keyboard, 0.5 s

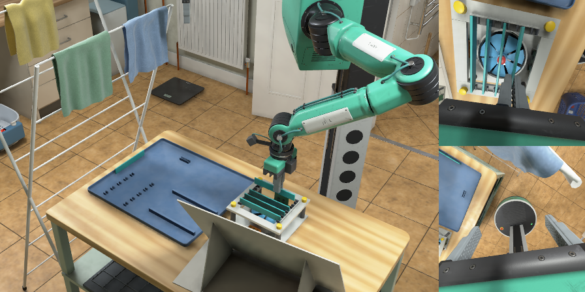R -109 720 1817, 0 100 0, -6 0 100, 110. L 179 1036 1257, 0 100 0, 59 0 81, 3. Base. Camera 2018, 0 58 82, 100 -1 0

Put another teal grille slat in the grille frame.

L> f16 w1 x3
